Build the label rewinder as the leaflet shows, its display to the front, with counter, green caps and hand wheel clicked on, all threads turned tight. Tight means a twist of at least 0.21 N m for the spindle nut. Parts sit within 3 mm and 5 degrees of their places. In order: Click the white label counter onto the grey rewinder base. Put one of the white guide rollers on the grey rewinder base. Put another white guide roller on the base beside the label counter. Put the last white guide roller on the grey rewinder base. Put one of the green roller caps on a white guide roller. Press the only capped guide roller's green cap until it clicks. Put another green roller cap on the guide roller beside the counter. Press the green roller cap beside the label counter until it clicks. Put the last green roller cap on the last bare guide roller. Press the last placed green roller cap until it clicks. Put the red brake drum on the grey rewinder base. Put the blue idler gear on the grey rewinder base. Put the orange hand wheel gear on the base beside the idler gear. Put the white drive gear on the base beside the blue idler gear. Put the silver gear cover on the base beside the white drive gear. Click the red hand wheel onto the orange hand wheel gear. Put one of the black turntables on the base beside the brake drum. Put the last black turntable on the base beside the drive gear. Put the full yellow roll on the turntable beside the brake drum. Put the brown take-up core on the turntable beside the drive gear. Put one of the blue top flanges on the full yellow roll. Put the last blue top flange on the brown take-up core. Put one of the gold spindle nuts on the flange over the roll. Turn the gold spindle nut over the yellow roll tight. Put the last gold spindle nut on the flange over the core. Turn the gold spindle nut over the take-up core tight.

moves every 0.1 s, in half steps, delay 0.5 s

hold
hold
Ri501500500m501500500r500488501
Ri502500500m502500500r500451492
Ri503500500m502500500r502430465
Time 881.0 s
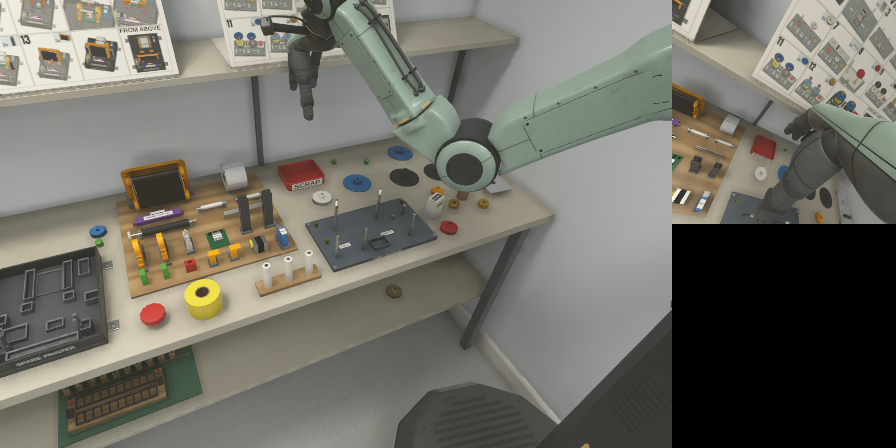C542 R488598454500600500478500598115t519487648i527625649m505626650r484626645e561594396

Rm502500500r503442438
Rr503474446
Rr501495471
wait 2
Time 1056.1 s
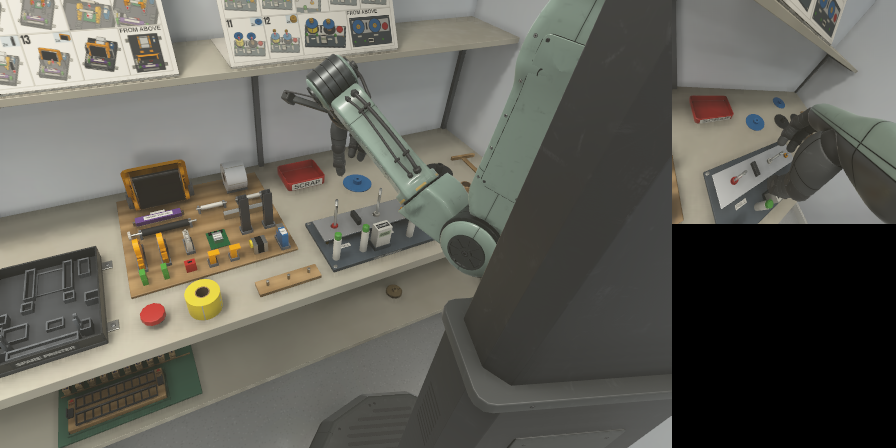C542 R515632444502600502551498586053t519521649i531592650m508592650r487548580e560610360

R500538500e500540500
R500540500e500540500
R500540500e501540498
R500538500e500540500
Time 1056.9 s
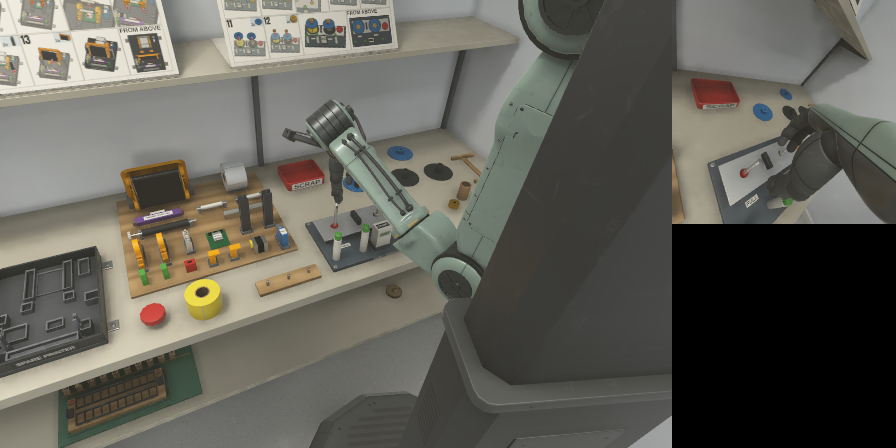C542 R515652444502600502551498586053t519521649i531592650m508592650r487548580e560628360

R500534500e500540500
R500526500e498538503
R500512500e498522503
hold
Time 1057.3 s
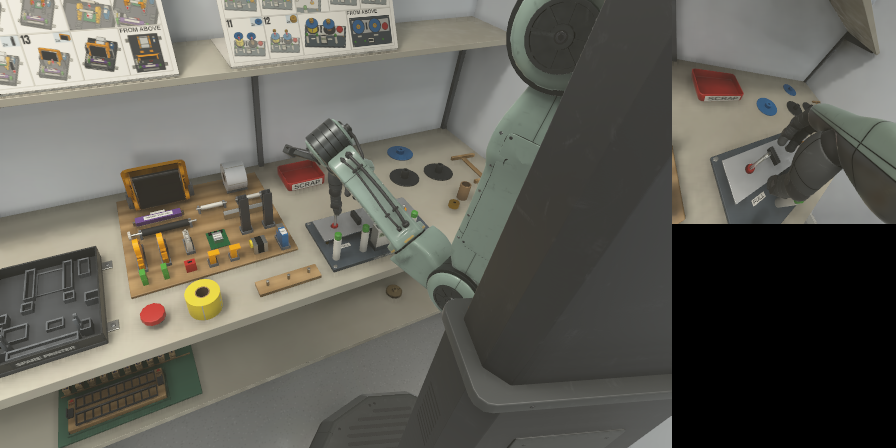C542 R515661444502600502551498586053t519521649i531592650m508592650r487548580e560637360

hold
hold
hold
R488478507500492500500
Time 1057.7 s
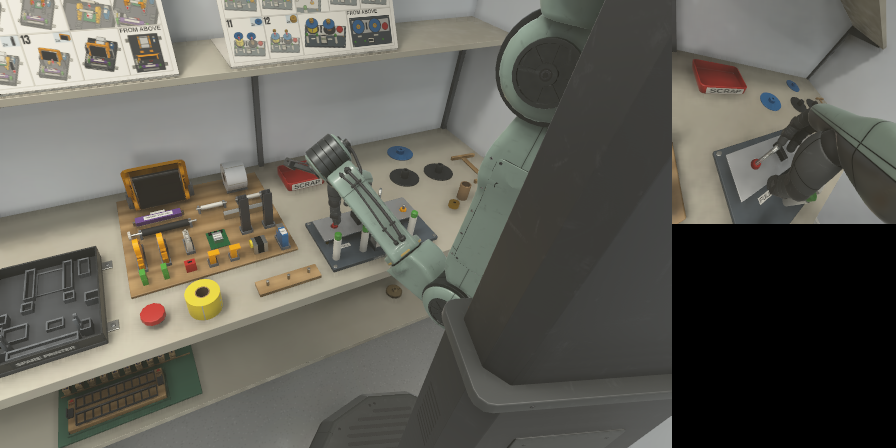C542 R515667444502600502551497586053t519521649i531592650m508592650r487548580e559644360

R476452510500484500500
R458434508500478500500
R440428500500472500500
R422438486500468500500
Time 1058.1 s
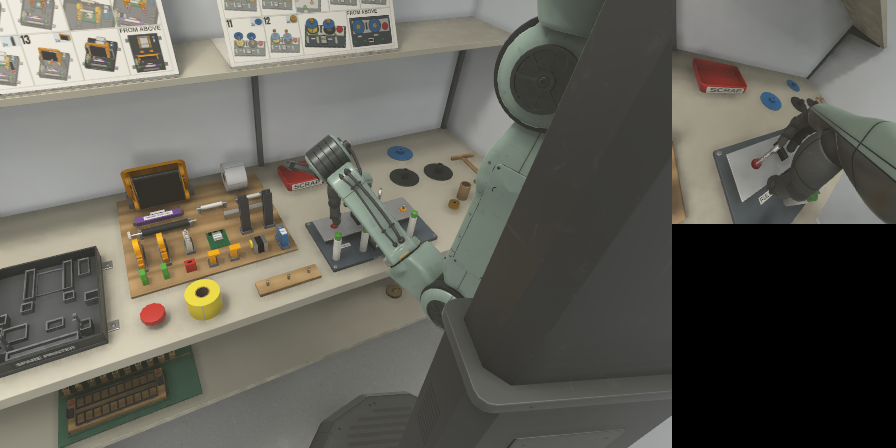C542 R515667444502600502551498586053t519521649i531592650m508592650r487548580e559644360

R413458468497466501500
R409482453497466501500
R410498444499468502500
R412510438499468502500
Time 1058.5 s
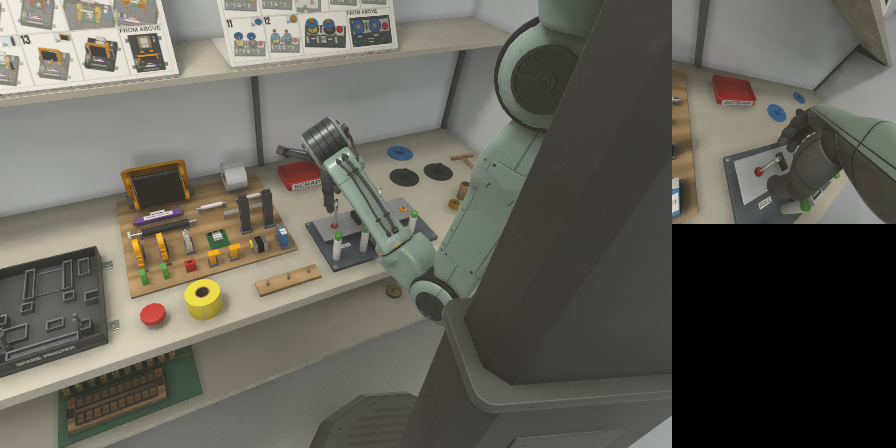C542 R506654446501600502536497593053t519521649i531592650m508592650r487548580e552643366

R416518435499466502500
R417520434499466502500
R417520434499466502500
R418516432497466501500
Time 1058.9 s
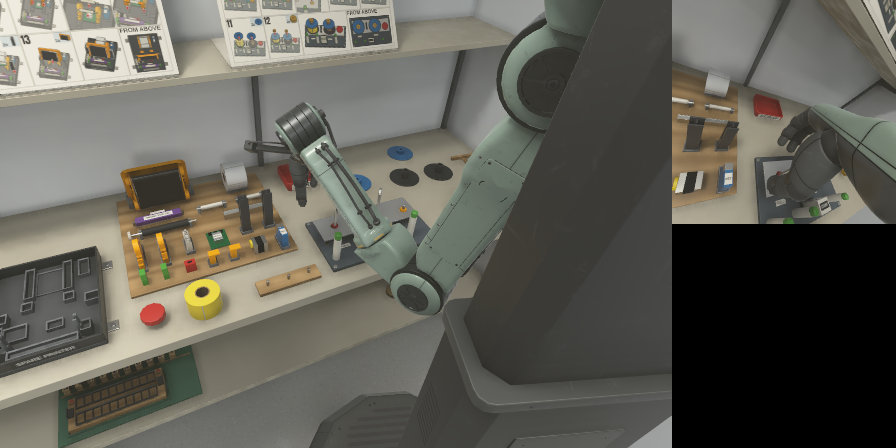C542 R486648436501600502511498599053t519521649i531592650m508592650r487548580e545642368

R418514432496468502500
R416514431498468503500
R417512429499466502500
R419510428499466502500
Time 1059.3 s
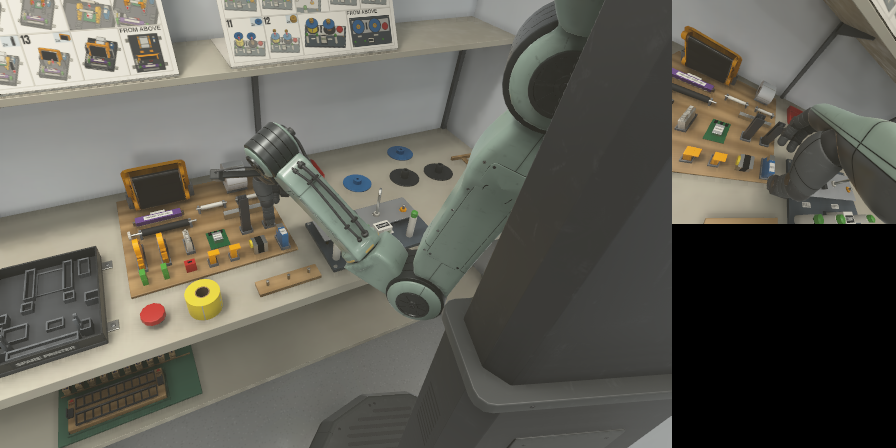C542 R467652422501600502486498599053t519521649i531592650m508592650r487548580e543642365

R420510429497468501500
R420510429496468502500
R420512429498466503500
R422518430499466502500
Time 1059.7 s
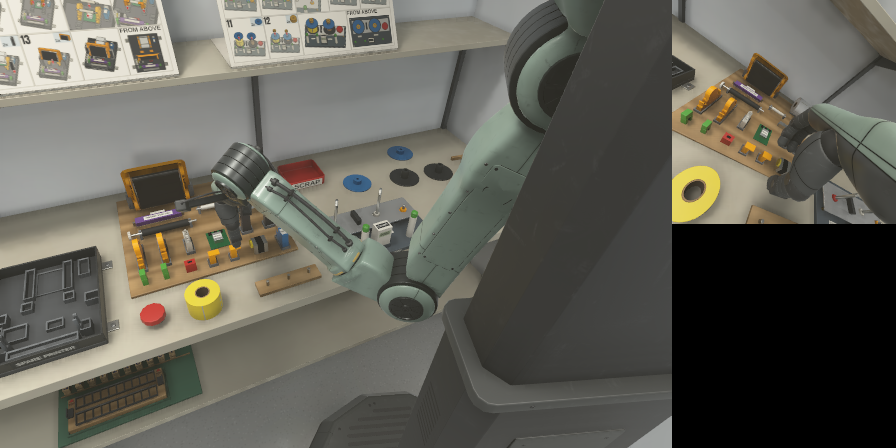C542 R451654409501600502465499593053t519521649i531592650m508592650r487548580e539641364

R422526433497468501500
R434542443497470501500
R452552457498474503500
R472554474498482503500
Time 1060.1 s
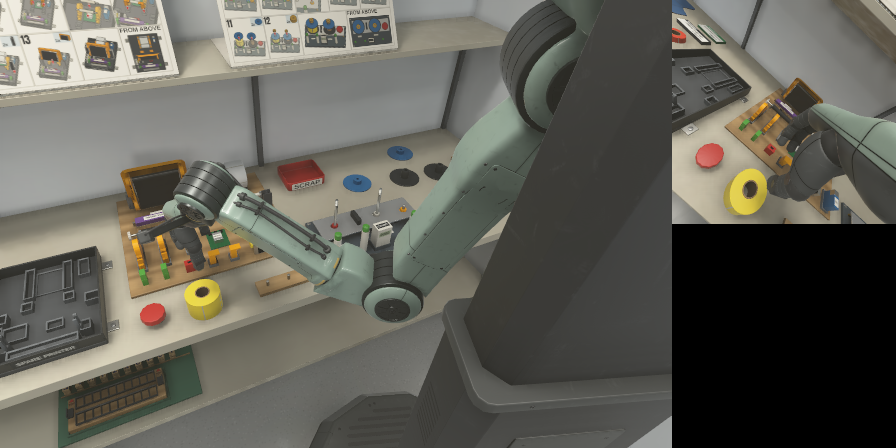C542 R431656391501600501440499580053t519521649i531592650m508592650r487548580e529638361

R491548489499488502500
R498536499499494502500
R501522503
R502510501499500502500
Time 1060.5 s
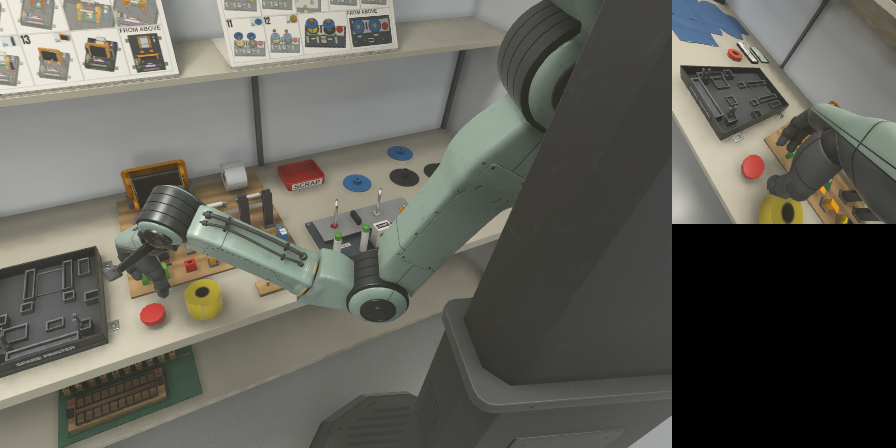C542 R417664379501600501423500564053t519521649i531592650m508592650r487548580e523636359

hold
hold
hold
hold
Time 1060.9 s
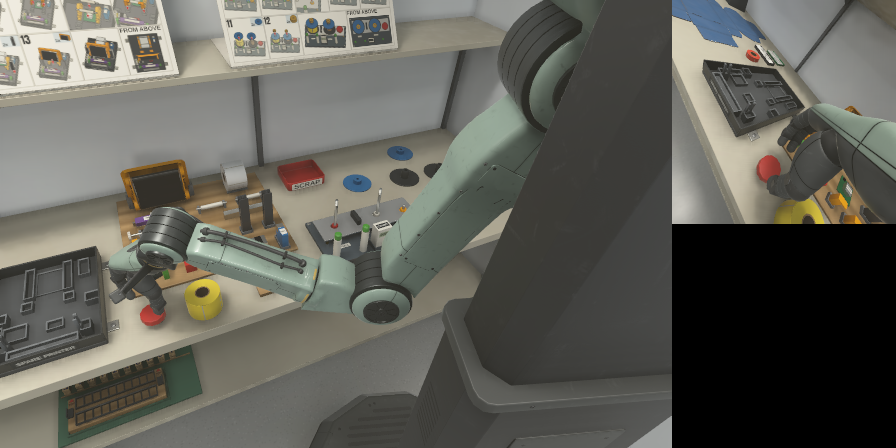C542 R415672377501600500420500560053t519521649i531592650m508592650r487548580e525637359

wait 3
R499500502
hold
R500500500
hold
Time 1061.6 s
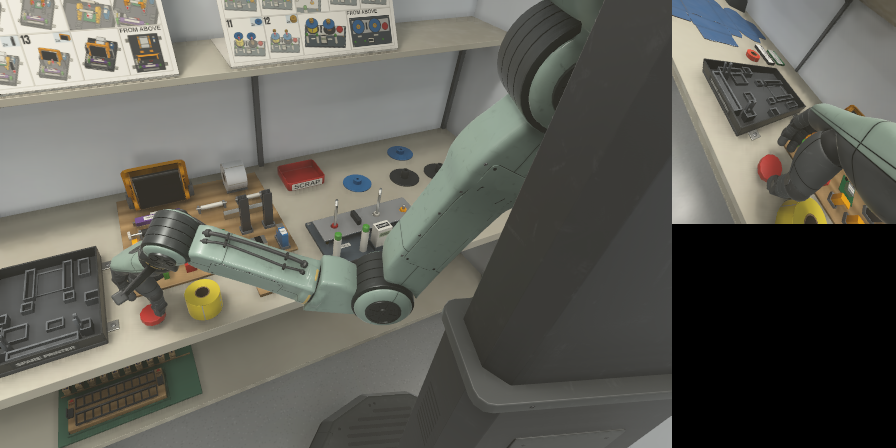C542 R415672377500600500420500560053t519521649i531592650m508592650r487548580e526637359

hold
R500510500
R500520500
R500528500
R500532500
R500530500
R502524501t500502500i500498500m500498500
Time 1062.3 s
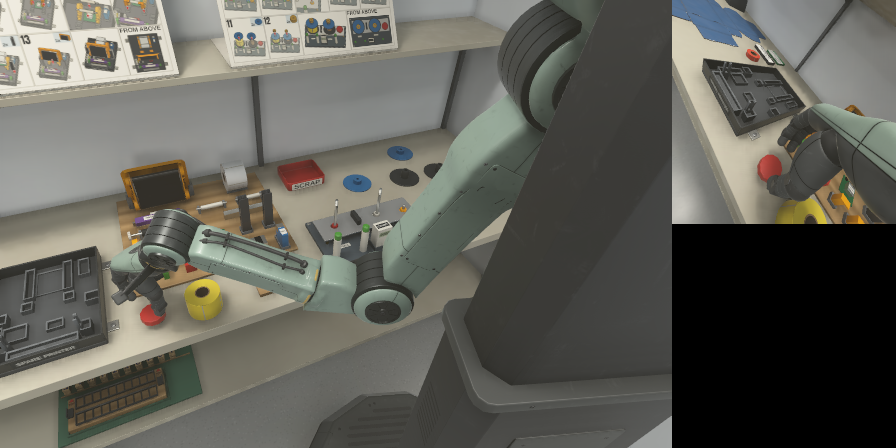C542 R415672377500600500420500560053t519521649i531592650m508592650r487548580e525637359

R502518501t500505500m500499500
R500512500t501511498i499496499m500496499r500500498
R500506500t500501500i500499500m500499500r500500501
Rt500497500r500500501
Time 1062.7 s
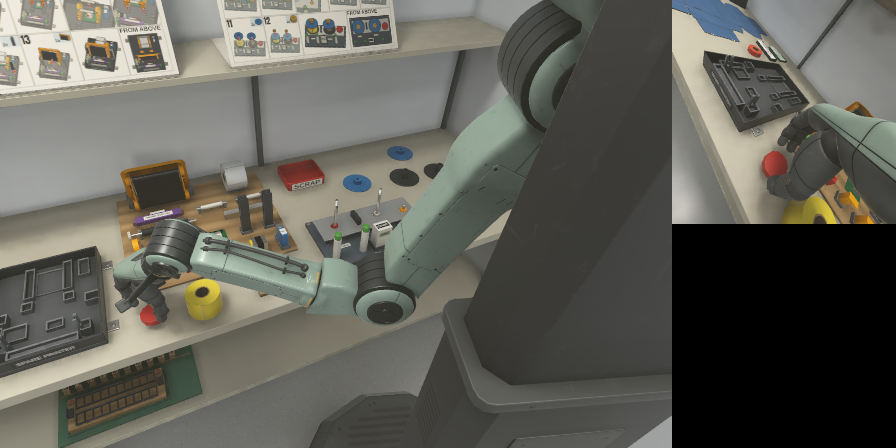C542 R415679377500600500420500560053t519521649i531592650m508592650r487548580e527637359

Rt499495501r500500501
Rt500499500i500497500m500501500
Ri500495500
Ri500495500
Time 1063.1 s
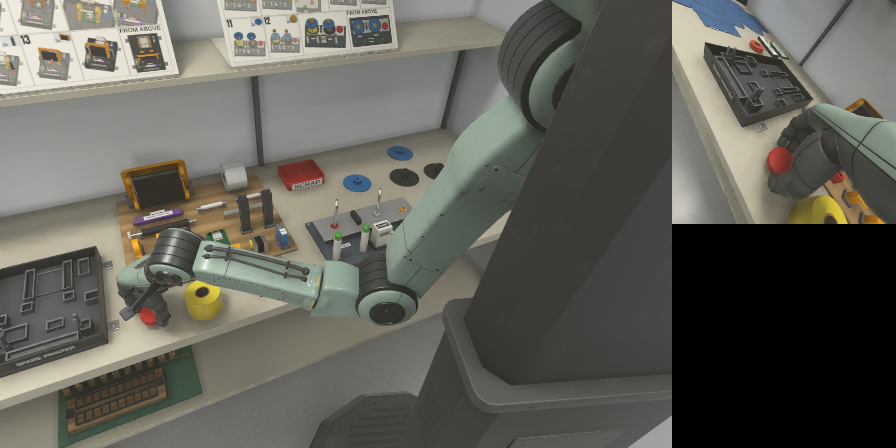C542 R415682377500600500420500560043t520527648i531589650m508590649r487548579e527638359

Ri500495500
Ri500499500
Rt501514498i499494499m500494499r500500498
Rt502529493i498488497m500487497r500500496
